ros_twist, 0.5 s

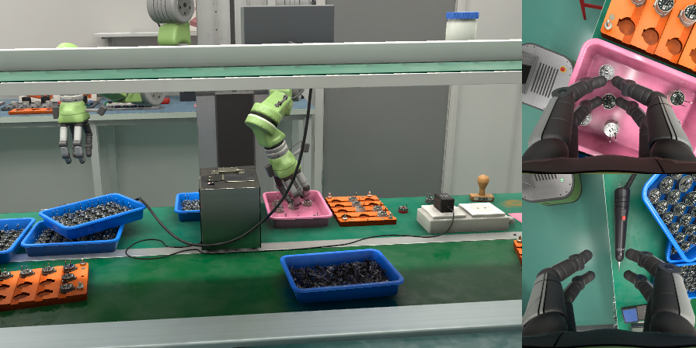R 433 -444 157, 0 2 -100, 100 -7 0, 47, tips 18 -31 146, 18 31 146, -18 31 146, -18 -31 146. L 496 148 29, -14 38 -91, 94 34 0, 6, tips 18 11 144, 18 -11 144, -18 -17 147, -18 19 146. Base. Camera 1971 -67 525, -96 7 -27, 8 100 -1

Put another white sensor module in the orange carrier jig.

right_twist: {linear: {x: 0.000, y: 0.000, z: 0.000}, angular: {x: 0.00, y: 0.00, z: 0.00}}
right_gripper: {position: 0.047}
right_thumb: {thumb_x: 0.000, thumb_y: 0.000, thumb_z: 0.000}
right_index: {index_x: 0.000, index_y: 0.000, index_z: 0.000}
right_middle: {middle_x: 0.000, middle_y: 0.000, middle_z: 0.000}
right_ring: {ring_x: 0.000, ring_y: 0.000, ring_z: 0.000}
left_twist: {linear: {x: 0.013, y: 0.017, z: 0.073}, angular: {x: 0.00, y: 0.00, z: -0.16}}
left_gripper: {position: 0.004}
left_thumb: {thumb_x: 0.000, thumb_y: 0.000, thumb_z: 0.000}
left_index: {index_x: 0.000, index_y: 0.000, index_z: 0.000}
left_middle: {middle_x: 0.000, middle_y: 0.000, middle_z: 0.000}
left_ring: {ring_x: 0.000, ring_y: 0.000, ring_z: 0.000}
cmd_vel: {linear: {x: 0.000, y: 0.000}, angular: {z: 0.000}}
